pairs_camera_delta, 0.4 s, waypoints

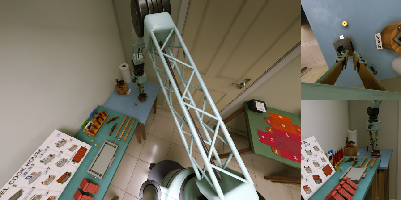R -101 -101 1114, 0 57 82, -72 -57 40, 18. Camera 944, 0 -57 -82

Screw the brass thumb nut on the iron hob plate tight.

position x=+0 y=+0 z=+0 rotation rx=-0.1 ry=+16.4 rz=+23.5 grip=-8
